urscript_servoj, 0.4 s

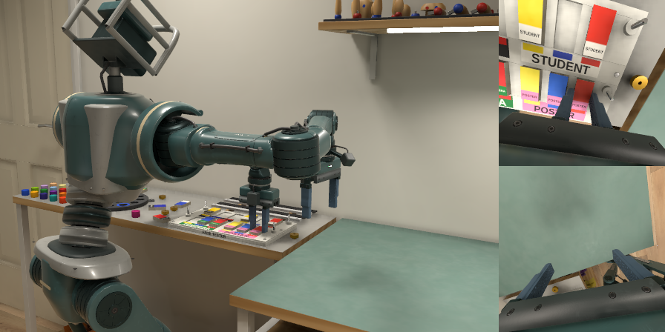R joints 105 84 -99 118 -86 94 -64, 361 -383 163, 1 0 -100, -99 -14 0, 110. L joints 74 -4 -87 75 73 -89 95, 425 -100 31, 0 0 -100, 29 -96 0, 29. Torso joints 360. Base. Camera -618 -1192 514, 66 72 -19, 74 -68 1
servoj([1.8250, 1.4614, -1.7204, 2.0636, -1.5048, 1.6469, -1.1111]) # right
rq_move(0) # right
servoj([1.2853, -0.0638, -1.5267, 1.3058, 1.2825, -1.5597, 1.6591]) # left
rq_move(188) # left
set_torso([0.360])
set_base([0.000, 0.000, 0.0000])

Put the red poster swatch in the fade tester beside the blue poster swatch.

rq_move(153) # left
